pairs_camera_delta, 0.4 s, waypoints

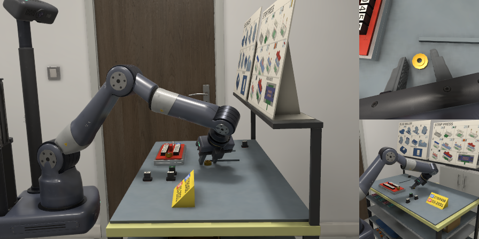R 97 138 1202, -17 61 78, 96 -8 27, 39. Base. Camera 342, -4 -99 -15

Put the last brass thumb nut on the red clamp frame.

position x=+0 y=+0 z=+0 rotation rx=-0.1 ry=+0.0 rz=-0.1 grip=-23
